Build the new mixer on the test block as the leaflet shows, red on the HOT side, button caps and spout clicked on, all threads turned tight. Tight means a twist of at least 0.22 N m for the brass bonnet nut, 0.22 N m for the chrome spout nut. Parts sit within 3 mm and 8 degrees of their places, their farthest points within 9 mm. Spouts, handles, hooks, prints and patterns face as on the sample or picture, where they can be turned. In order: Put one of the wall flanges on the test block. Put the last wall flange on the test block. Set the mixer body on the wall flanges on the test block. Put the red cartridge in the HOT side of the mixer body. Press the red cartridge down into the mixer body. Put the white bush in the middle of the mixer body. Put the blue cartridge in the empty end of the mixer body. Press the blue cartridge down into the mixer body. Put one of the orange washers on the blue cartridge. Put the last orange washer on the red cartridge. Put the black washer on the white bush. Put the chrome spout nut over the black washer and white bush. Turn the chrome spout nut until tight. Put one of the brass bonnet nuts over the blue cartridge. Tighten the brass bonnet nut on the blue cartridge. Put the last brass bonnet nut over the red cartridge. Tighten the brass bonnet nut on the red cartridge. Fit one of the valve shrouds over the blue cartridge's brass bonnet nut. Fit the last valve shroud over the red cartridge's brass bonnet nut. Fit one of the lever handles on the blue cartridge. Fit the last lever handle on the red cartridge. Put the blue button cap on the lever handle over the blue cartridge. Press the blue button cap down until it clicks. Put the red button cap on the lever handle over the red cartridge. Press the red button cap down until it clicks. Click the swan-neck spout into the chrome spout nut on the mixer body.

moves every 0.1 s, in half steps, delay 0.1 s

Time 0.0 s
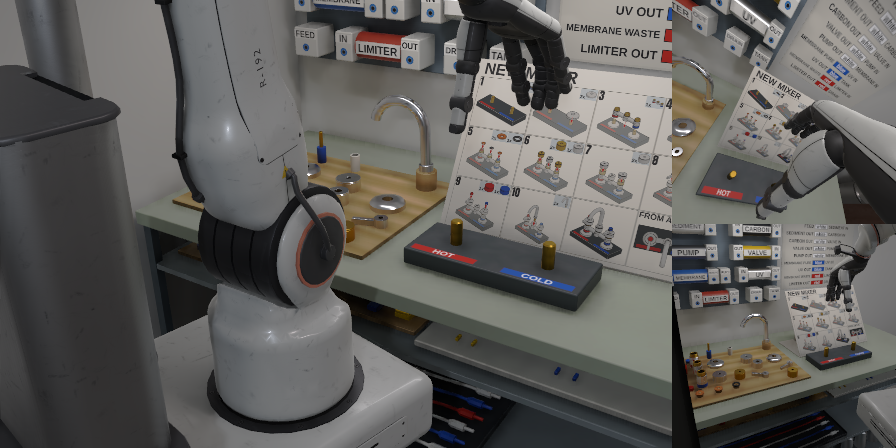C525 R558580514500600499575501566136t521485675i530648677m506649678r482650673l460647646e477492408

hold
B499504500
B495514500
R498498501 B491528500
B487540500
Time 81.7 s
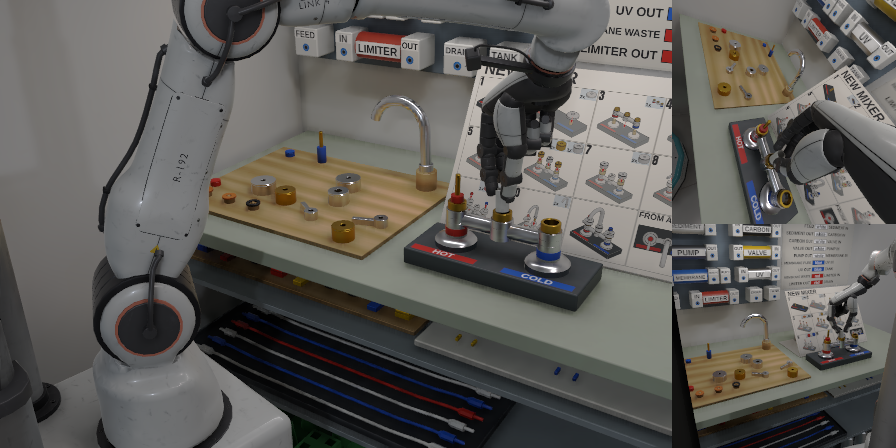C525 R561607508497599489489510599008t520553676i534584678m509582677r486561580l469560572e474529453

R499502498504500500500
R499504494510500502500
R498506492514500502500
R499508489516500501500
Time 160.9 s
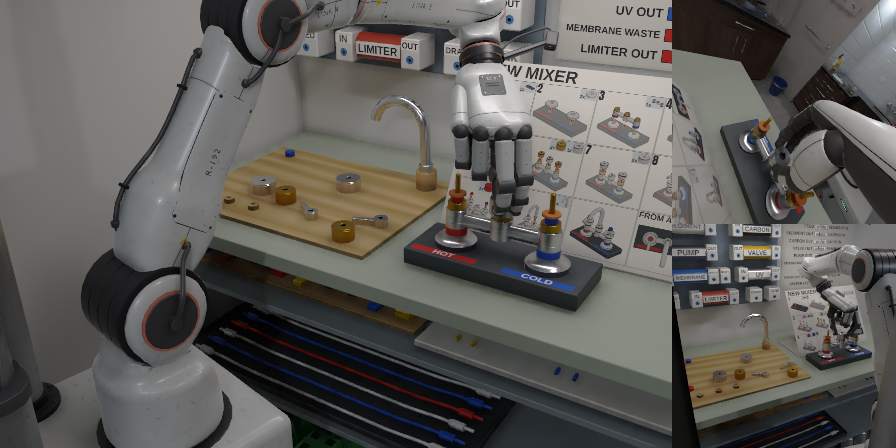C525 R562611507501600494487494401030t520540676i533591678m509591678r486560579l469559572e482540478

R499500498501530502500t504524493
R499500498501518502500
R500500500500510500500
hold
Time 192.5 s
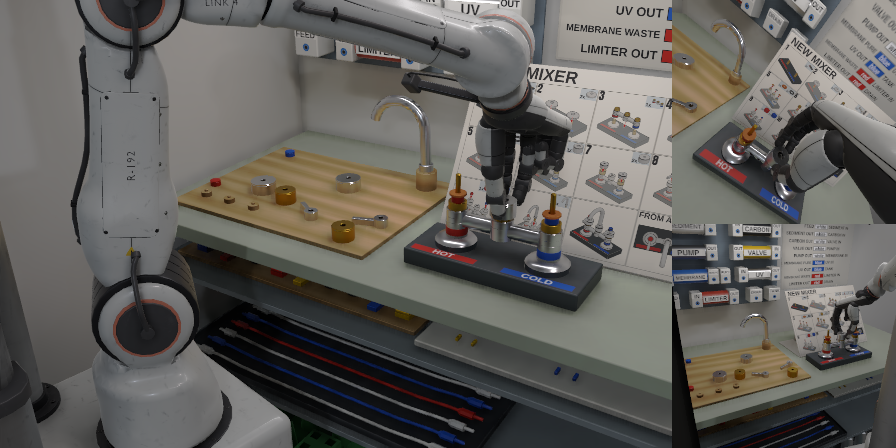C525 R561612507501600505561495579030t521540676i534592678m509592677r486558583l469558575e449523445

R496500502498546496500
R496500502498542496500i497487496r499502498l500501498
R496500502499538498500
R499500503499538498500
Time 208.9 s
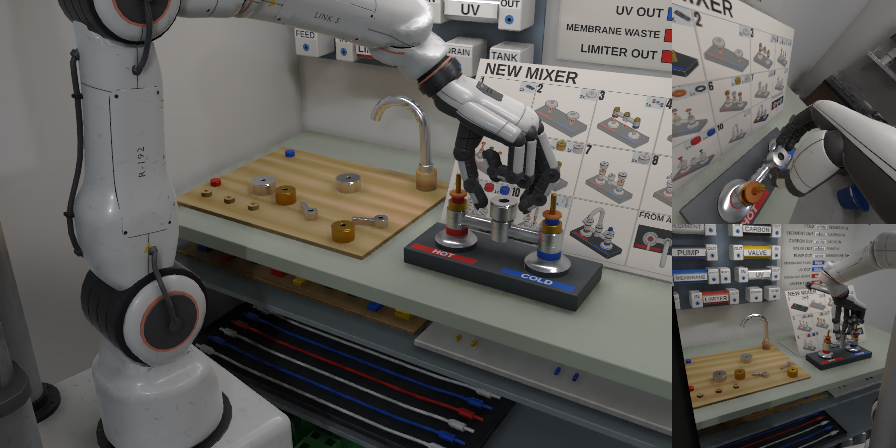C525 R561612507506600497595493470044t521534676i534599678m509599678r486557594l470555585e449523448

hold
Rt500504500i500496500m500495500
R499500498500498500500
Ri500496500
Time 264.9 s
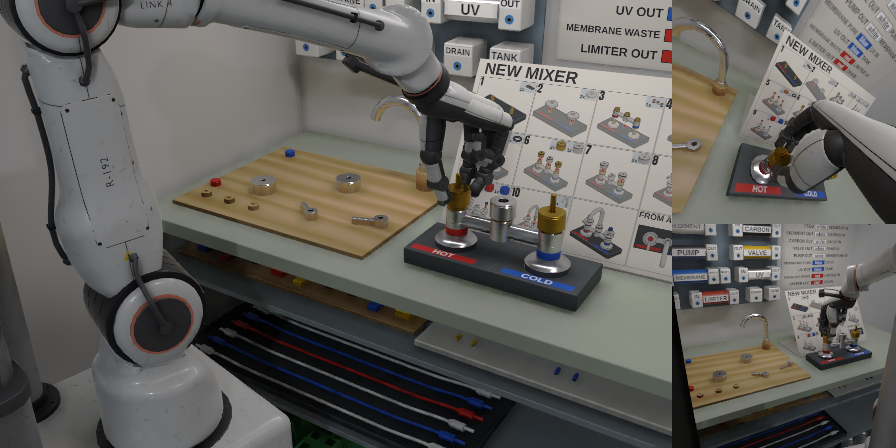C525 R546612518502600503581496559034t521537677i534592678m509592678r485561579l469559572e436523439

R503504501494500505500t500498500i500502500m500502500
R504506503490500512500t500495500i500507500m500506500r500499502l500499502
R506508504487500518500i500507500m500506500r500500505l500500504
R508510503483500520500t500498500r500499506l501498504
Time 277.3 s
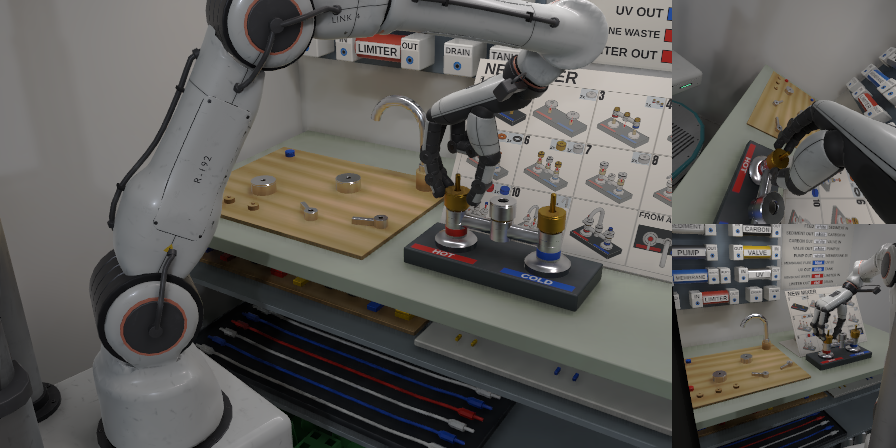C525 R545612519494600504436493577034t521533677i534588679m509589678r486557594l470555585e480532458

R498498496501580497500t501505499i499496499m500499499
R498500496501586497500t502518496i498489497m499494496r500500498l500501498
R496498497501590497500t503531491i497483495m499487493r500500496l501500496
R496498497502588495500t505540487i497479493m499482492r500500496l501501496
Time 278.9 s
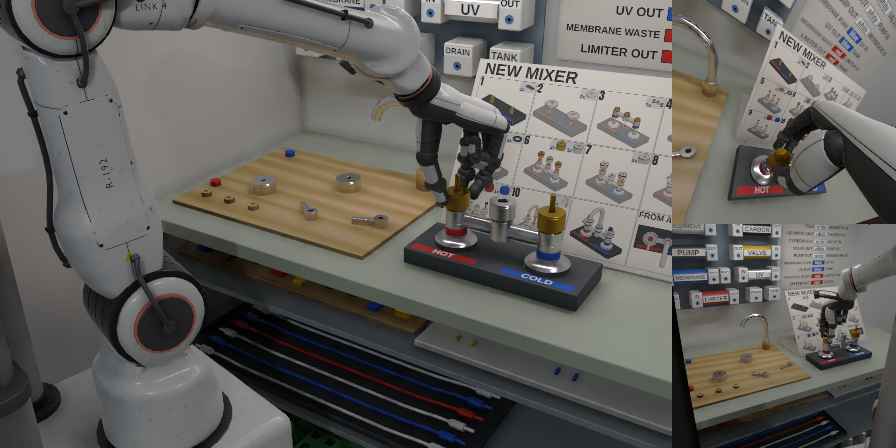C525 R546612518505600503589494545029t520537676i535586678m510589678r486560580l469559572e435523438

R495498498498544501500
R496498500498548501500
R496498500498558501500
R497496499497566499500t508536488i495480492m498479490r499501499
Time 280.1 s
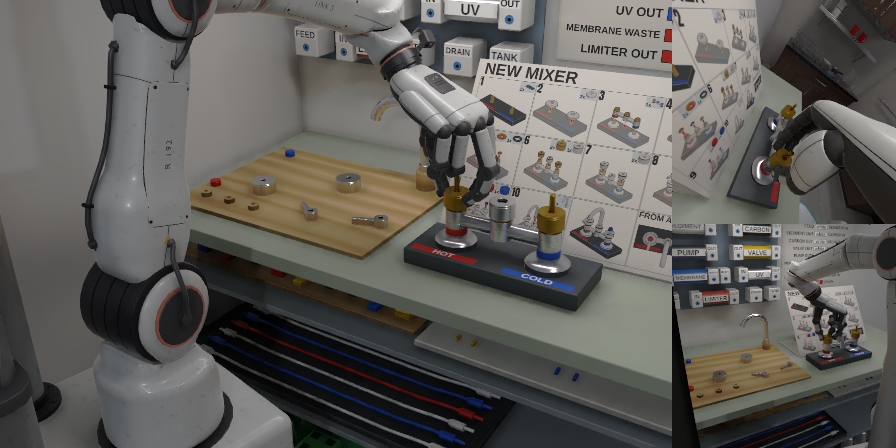C525 R547612518505600495570493429028t518539676i535584678m508592679r486561579l469560572e456525461

R491498496498508501500
hold
Rt510533489m500475489
hold
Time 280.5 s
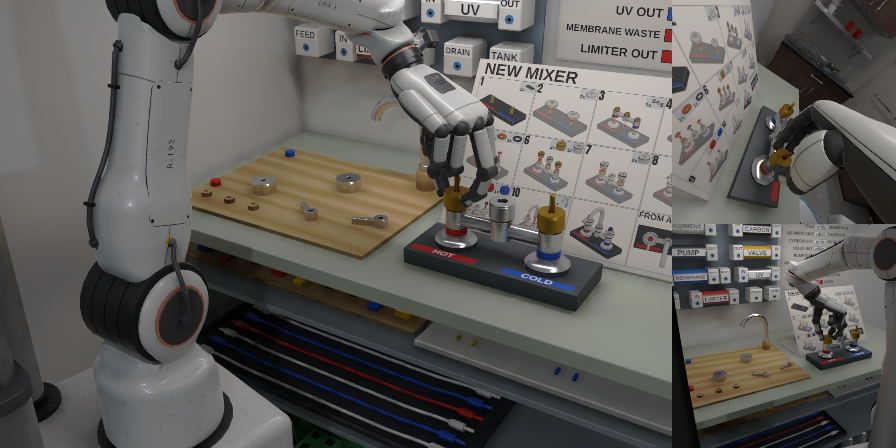C525 R547612518505600495569492428027t519540676i536584678m508592679r486561579l469560572e456526462

Rt511538487i494479492m500472488
R492498497498512501500t512548480i493474489m499468484
R492498497498520501500t512549479i493473488m499467483
R492498497500522500500i494472488
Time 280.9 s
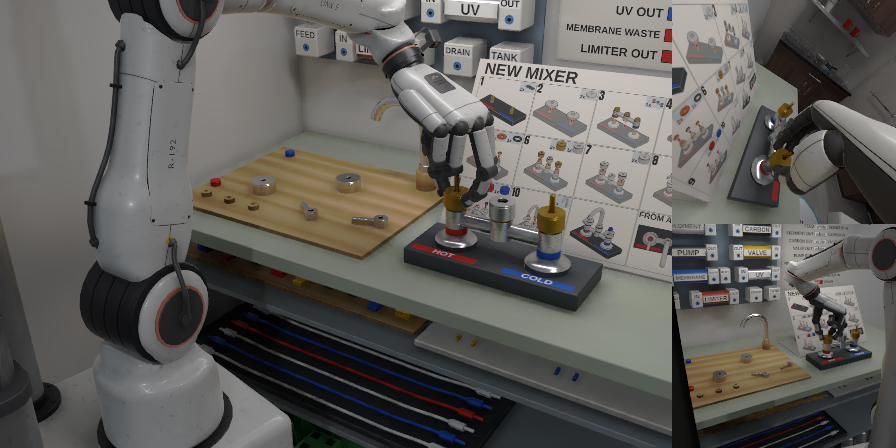C525 R547612518505600494564492424028t519540676i535585678m510593679r486561579l469560572e458526463

R492498497501520502500m497466483
R492498497499516503500t514550479
R492498497498512501500
Rt516550478i492475489m490465482
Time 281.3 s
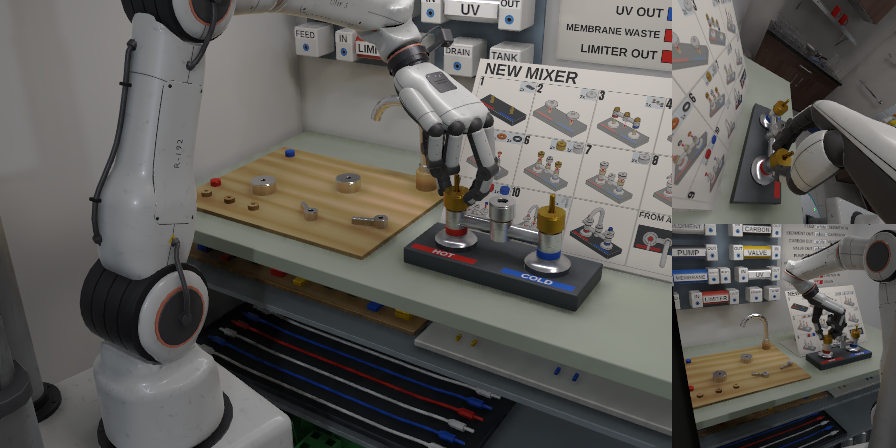C525 R547612518504600494557492418026t517540676i537582677m517593679r486561579l469560572e460527466

hold
Rt518550478
hold
Rt512540485i494479491m502472486
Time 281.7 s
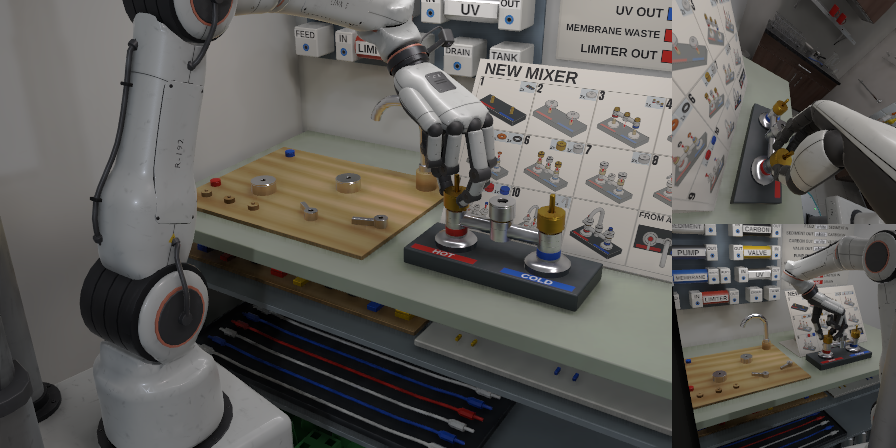C525 R547612518505600494557492418025t520541676i536583678m504591679r486561579l469560572e460527466

Rt504516496i497492497m502489496
Rt499500500i499500500m501500500
Rt499499500i500501500m500501500
Rt500498500i500501500m499501500
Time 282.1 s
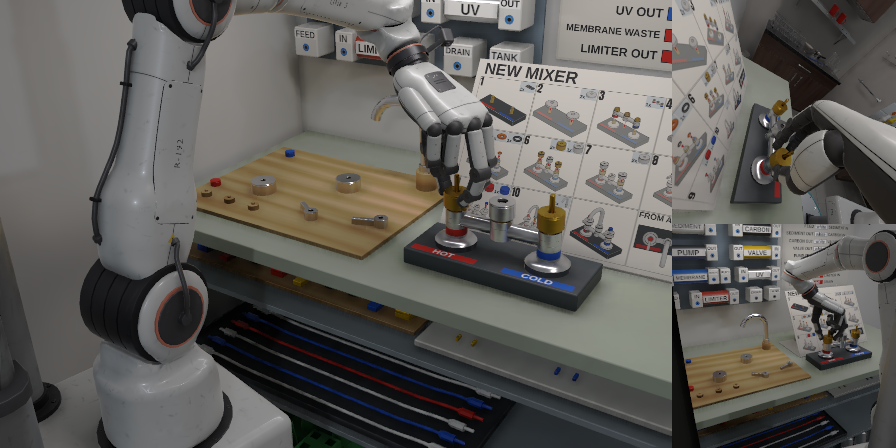C525 R547612518505600494556492418030t519539676i537587679m505594679r486561579l469560572e460527466

Rt500498499i499500499m500501499
R496498497t500496500i499503499m500504499r500499501l500499501
R497488499t501493500i500511498m502508499r500498506l501498505
R497474499t502496501i499512499m503506500r500498505l500498504
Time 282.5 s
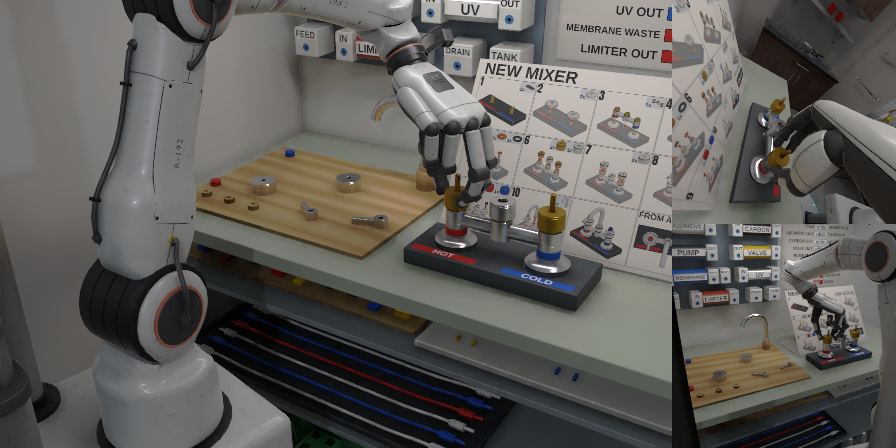C525 R546611518504600493555492417039t519535676i537593678m505598678r486559581l469559573e460527466

R495456503500498500500t502499501i496510500m503502500r500498509l501498508
R491444513500496500500t501498501m502501500l500499505
R477450538501490502500t501494500i498506500m501506499r500500505l501500504
R462464563501482502500r500500503l501500502
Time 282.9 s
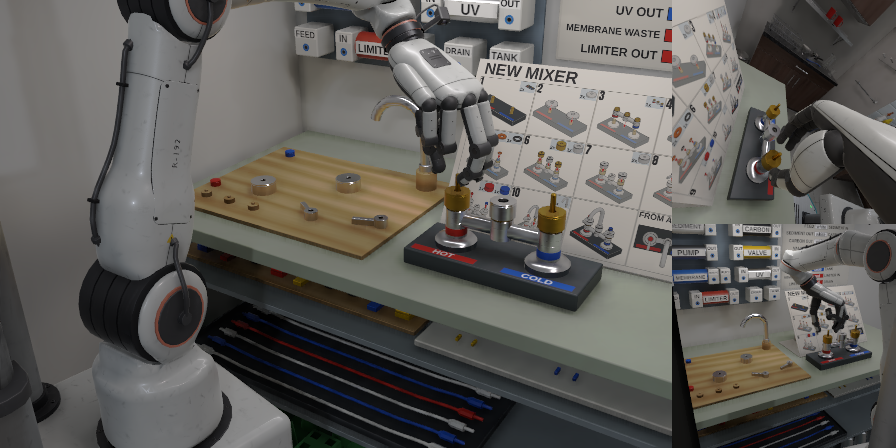C525 R544601522504600494559493419051t521531677i533603678m508602678r486558590l469557581e458527466

R451482580500478500500i500503500r500500503l501500502
R446494589501476502500t500498500r500500503l500500502
R444500593501474502500r500500502l500500502
R444500593503474501500
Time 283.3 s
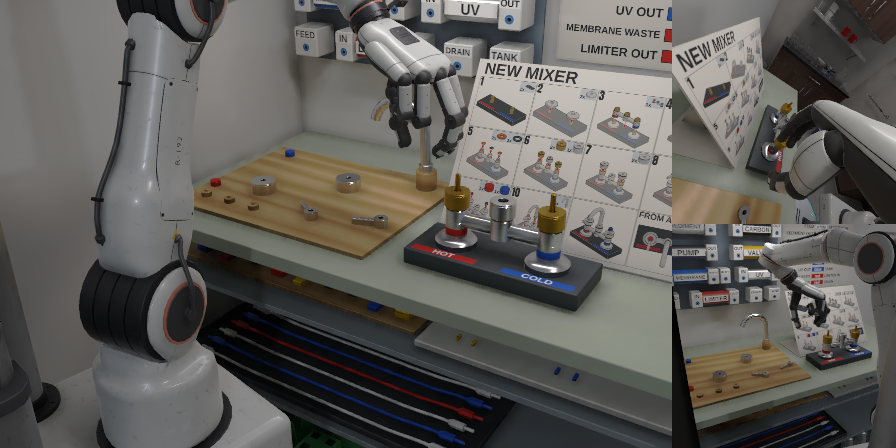C525 R533598542504600494572492431059t521526676i533606678m509607677r486558593l469557583e457529472

R445498595504474503500l501499501
R445498595504474503500l501499501
R445500592504474503500
R445500592504474503500
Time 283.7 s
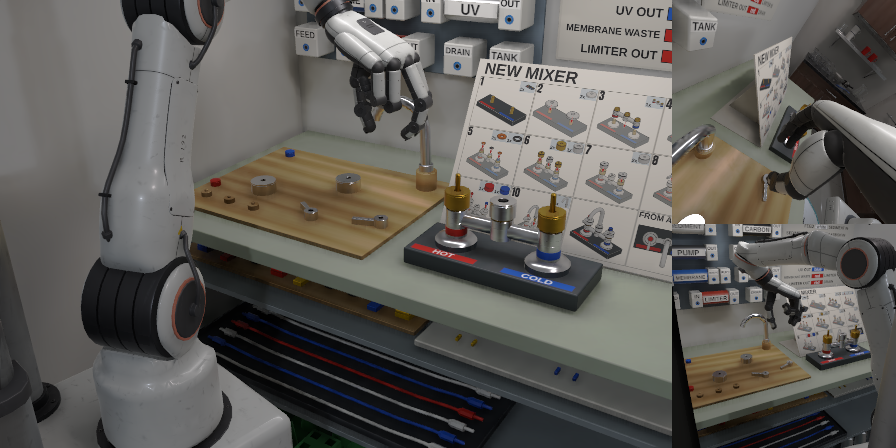C525 R520598563504600495584494446059t521526676i533606678m509607677r486557593l470556584e455532481

R445506592505474502500
R446516589505476502500
R453542577503478501500
R464566563503482501500
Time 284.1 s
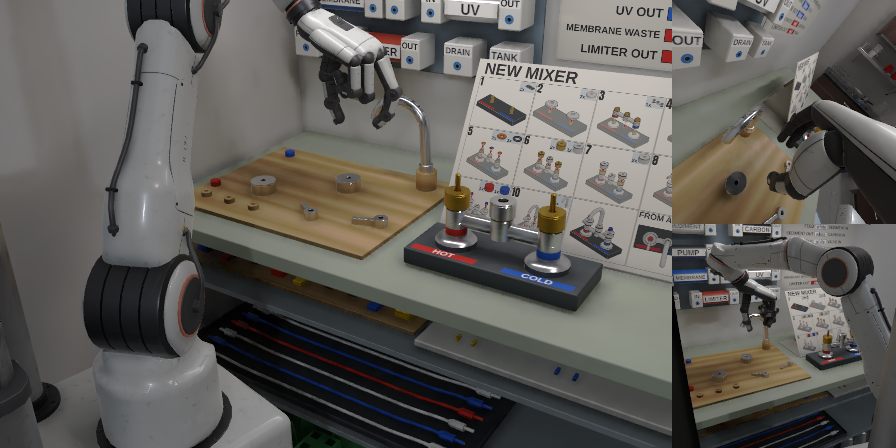C525 R509603582504600496592495462059t521526676i533606678m509607677r486557593l470556585e453537491

R474580542504488503500
R485580523504492503500
R494570510
R497556504504498500500
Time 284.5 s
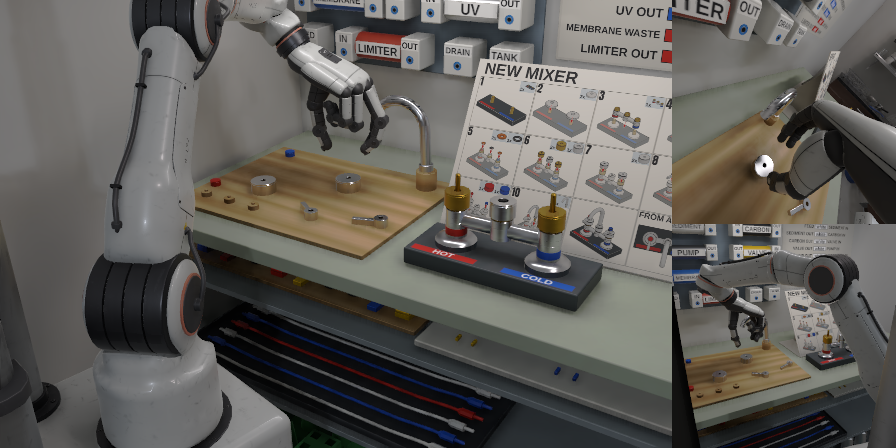C525 R505620589503600497595496468059t521526676i533606678m509607677r486557593l470556585e452541496

R499536498
R500520496
R501508497
R501504497500500500500
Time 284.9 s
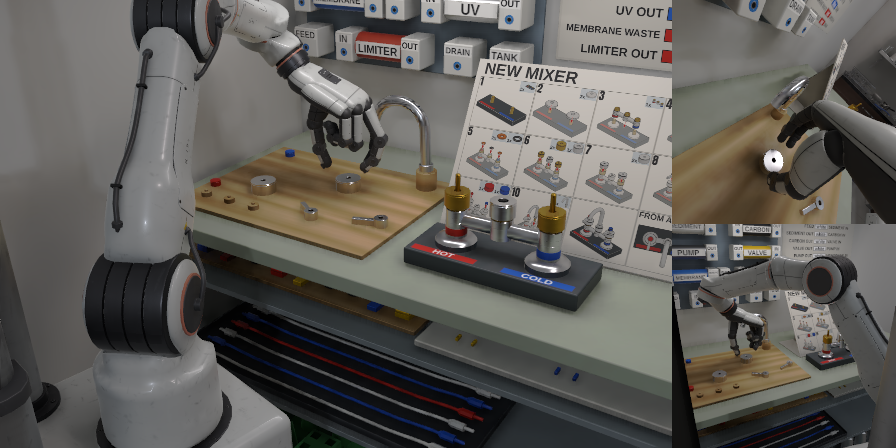C525 R505626590504600498595496468059t521526676i533606678m509607677r486557593l470556585e452541497

hold
hold
hold
hold
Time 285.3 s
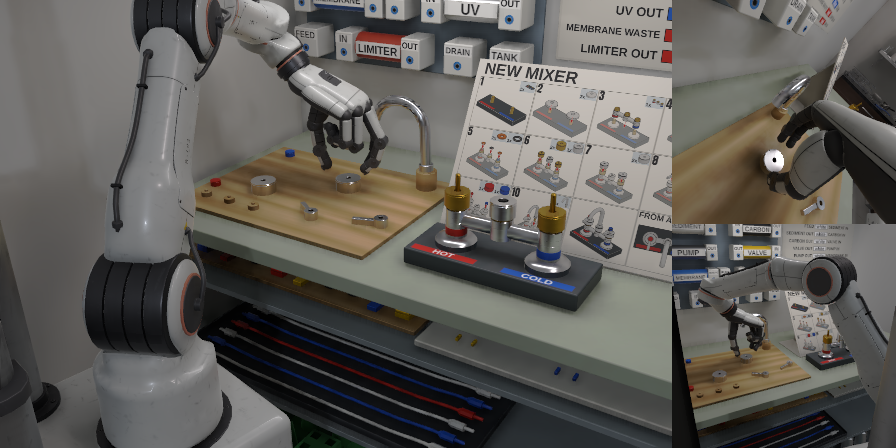C525 R505626590504600498595496468059t521526676i533606678m509607677r486557593l470556585e452541497

hold
R503496496
hold
hold
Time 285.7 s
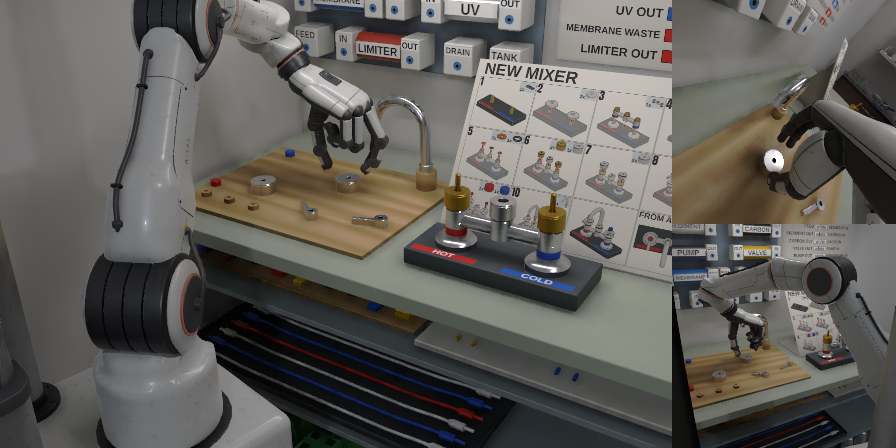C525 R505626589504600498595496468059t521526676i533606678m509607677r486557593l470556585e452541497

hold
R501508497
R500518496
R500528496
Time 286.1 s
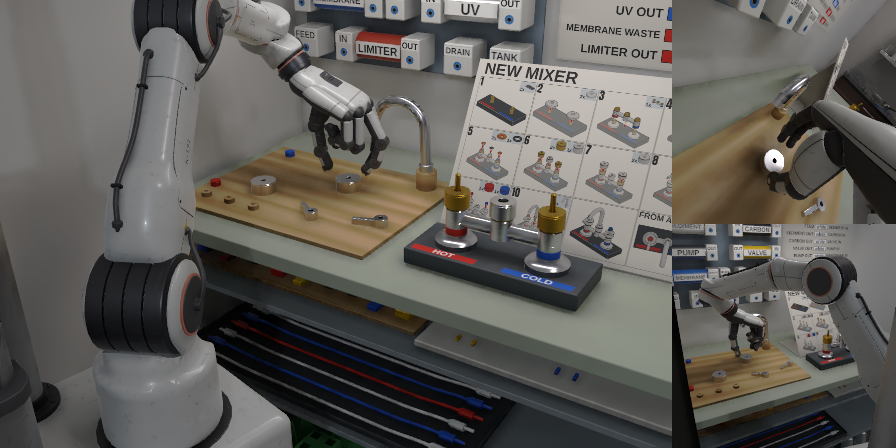C525 R506628589504600498595496468059t521526676i533606678m509607677r486557593l470556585e452541497

R498530496
R499526498
R499514498
R501504497
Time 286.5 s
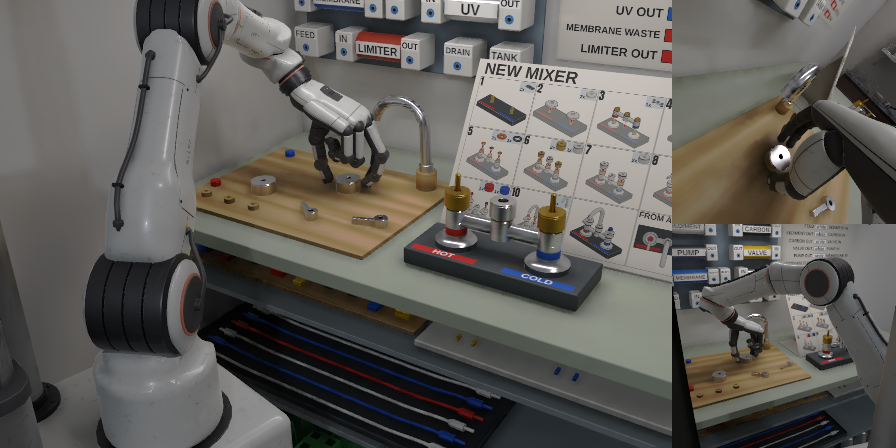C525 R505634589504600498595496468059t521526676i533606678m509607677r486557593l470556585e452542498

hold
hold
hold
Rt500505500i500496500m500496500
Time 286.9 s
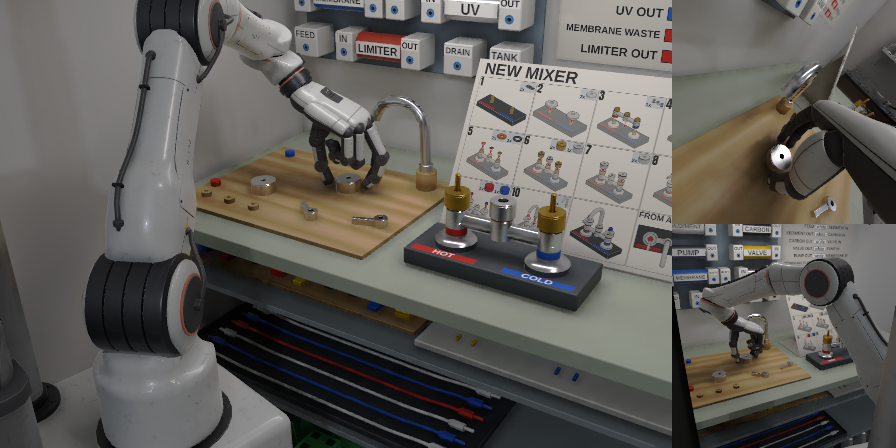C525 R505634589504600498595496468059t521526676i533606678m509607677r486557593l470556585e452542498

hold
Ri500496500
Rt500504500i500496500m500496500
Ri500496500
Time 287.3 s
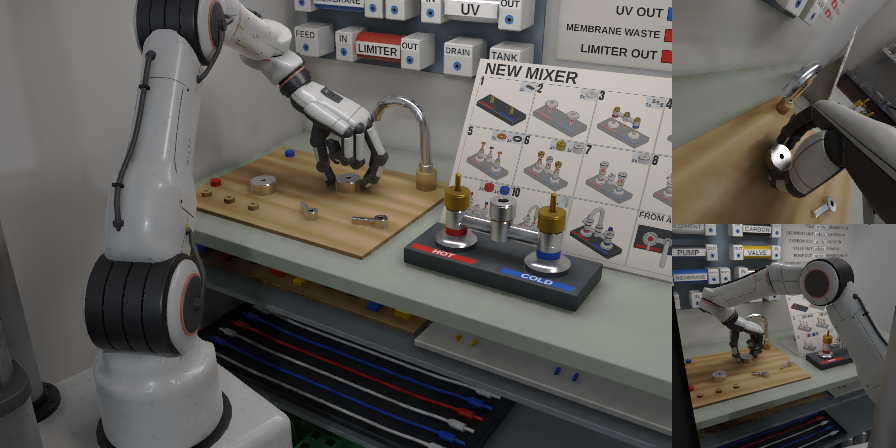C525 R505634589504600498595496468050t521531676i533601678m509602677r486557593l470556585e452542498

Rt500503500i500496500m500496500
Rt500504500i500496500m500496500
Rt500499500i500501500
Rt500499500i500501500m500501500
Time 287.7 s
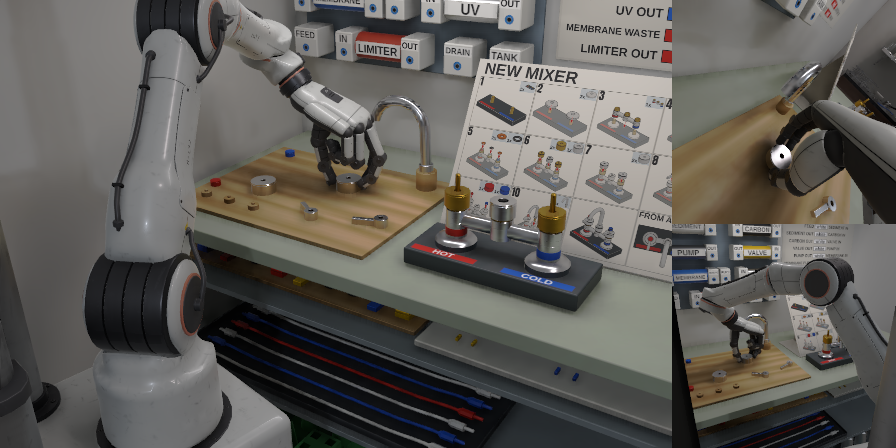C525 R505634589504600498595496468044t521533677i534598678m508598678r486557593l470556585e452542498

Rt500507499i500497500m500499500r500500499l500500499
Rt501515497i499493499m500495498r500500496l501500496
Rt501520496i499491498m500492498
Rt502517496i499491498m500492497r500500496l501501496
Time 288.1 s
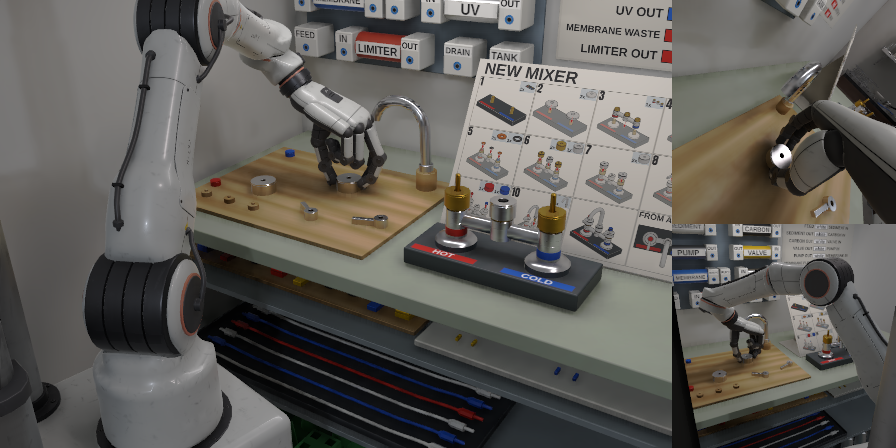C525 R505634589504600498595496468041t521535676i533598678m509598677r486557590l470556581e452542498

Rt502517497i499490498m500491498r500500496l501501496
Rt502517496r500500496
Rr500501496l500501497
Rr500501496l500501497
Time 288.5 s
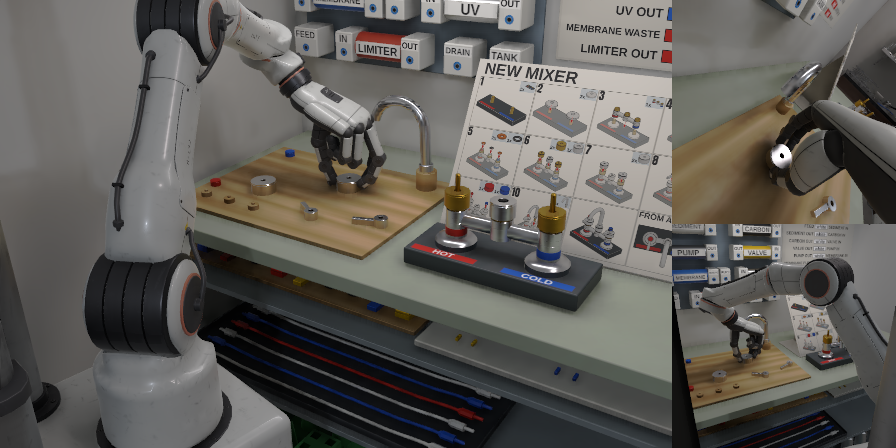C525 R505634589504600498595496468041t521535676i534597678m509597678r486557586l470557577e452542498

R499492498
R499480498r500501496l500501497
R500458496
R502432495
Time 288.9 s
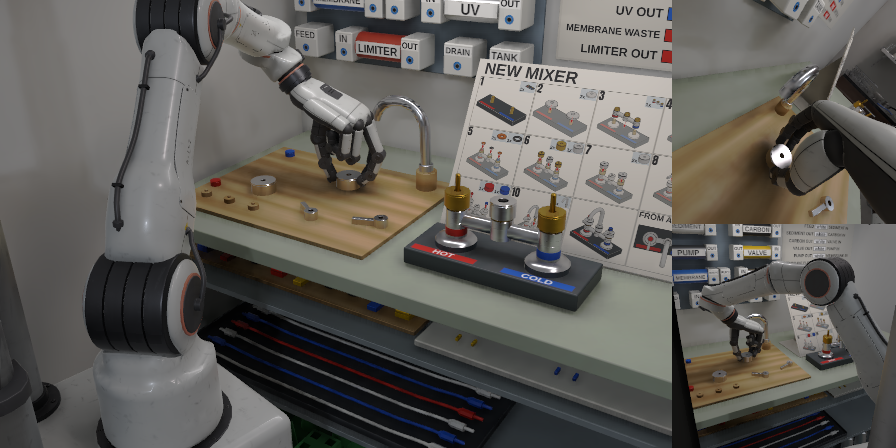C525 R505630589504600498595496468041t521535676i534597678m509598678r486559581l469558574e452541497

R504410491r499502498l500501499
R509396487
R514394479
R521396471
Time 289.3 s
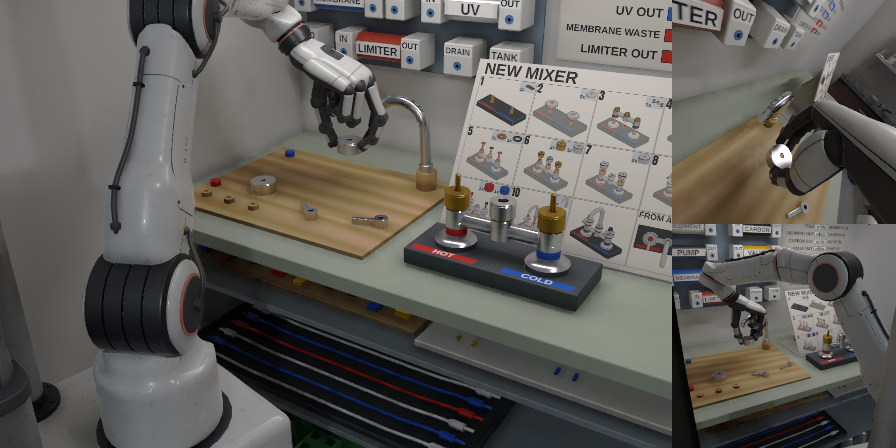C525 R507609587504600499595496468041t521535676i534597678m509598678r486560580l469559573e452538492

R530402458500498500500
R539414445
R549434433500498500500
R557454422
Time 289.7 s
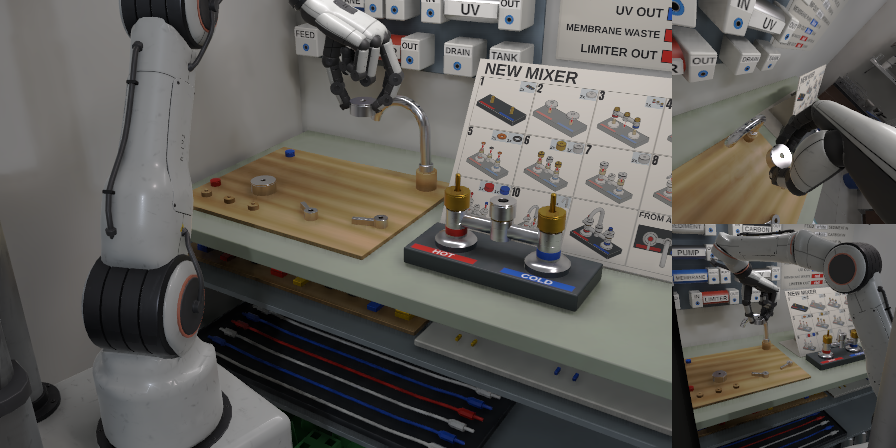C525 R516590576503600499595497469041t521535676i534597678m509598678r486560580l469559573e453532482

R563474415500498500500
R564488410500498500500
R566496409500498500500
R566498409
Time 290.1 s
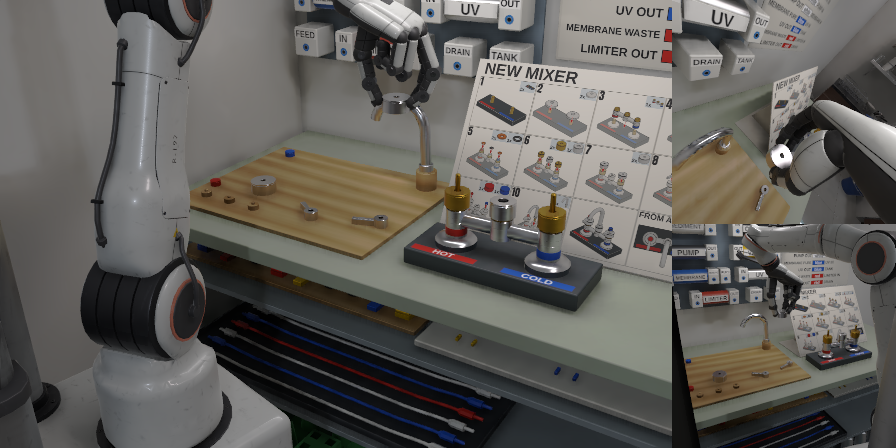C525 R530587557502600500596498471041t521535676i534597678m509598678r486560580l469559573e453527467

R566498409502498499500
R565498411t503517496m500491497r500501499
R566498409
R567498411499498498500
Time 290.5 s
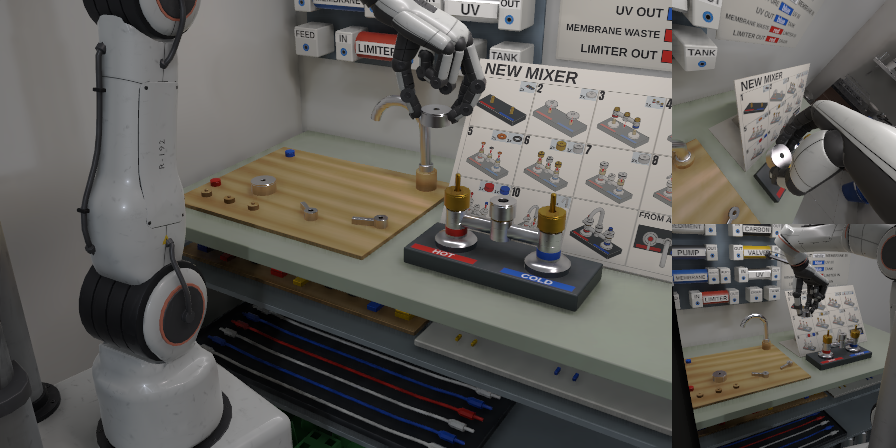C525 R544587538501600501596499473041t522535676i534597678m509597678r486561579l469559572e451524456

R565498411
R566498409500498500500
R565498411
R565498411501498497500
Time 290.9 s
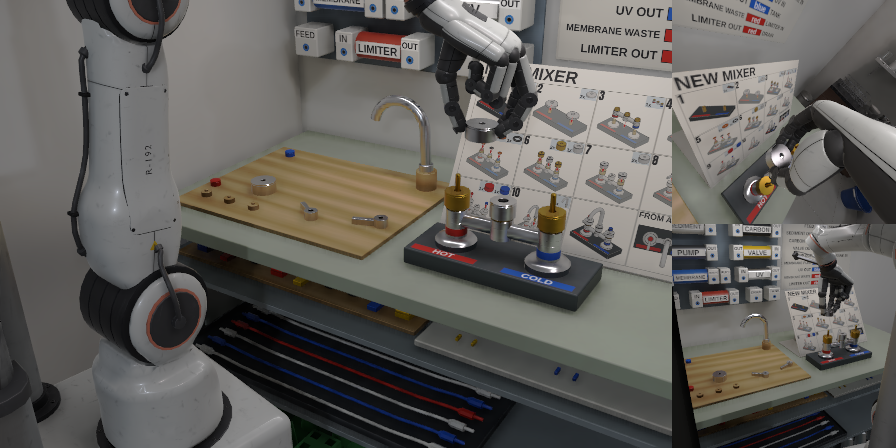C525 R559587518500600501597500475041t522535676i534597678m509597678r486561579l469559572e450523450

R563498415
R557498422
R548500436499500498500
R538500450
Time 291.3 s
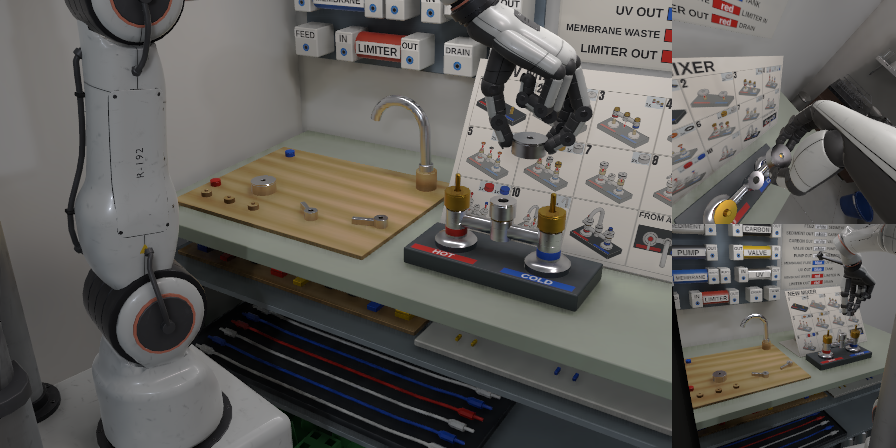C525 R571588502500600502597500476041t522535676i534597678m509597678r486561579l469559572e450523448

R527498464499500498500
R516498479
R507498487
R504498494
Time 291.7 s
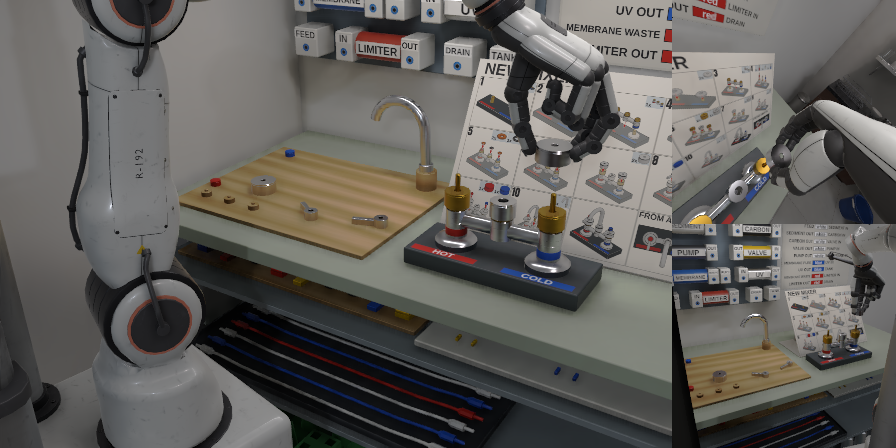C525 R575588496500600502597500476041t522535676i534597678m509597678r486561579l469559572e451523448

R501498497
hold
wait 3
R497500499
hold
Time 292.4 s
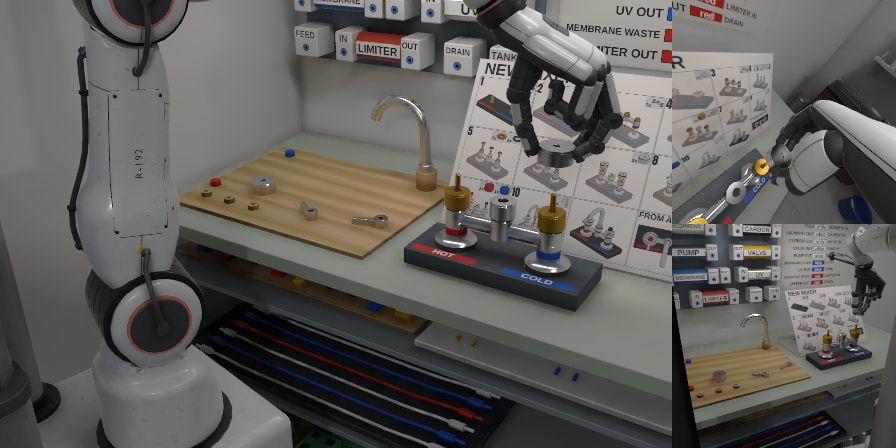C525 R576587496501600502597500476041t522535676i534597678m509597678r486561579l469559572e451523448

R498500501
hold
hold
hold
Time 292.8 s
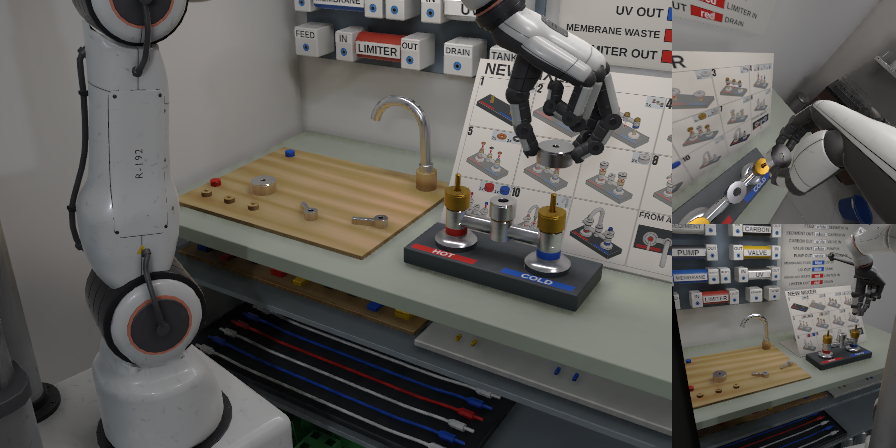C525 R576588496501600502597500476041t522535676i534597678m509597678r486561579l469559572e451523448

R500508500
R500520500497498499500
R501536502495498498500
R501544502496500496500
